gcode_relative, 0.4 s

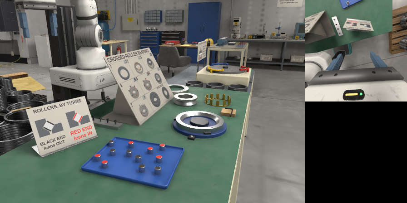R 248 -370 361, 0 0 -100, -1 -100 0, 87. Base. Camera 1012 -834 389, -54 78 -31, 83 56 -1

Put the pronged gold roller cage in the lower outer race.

G91 G1 X47.1 Y79.9 Z-7.9 A-0.3 B0.2 C-0.7 S82.0
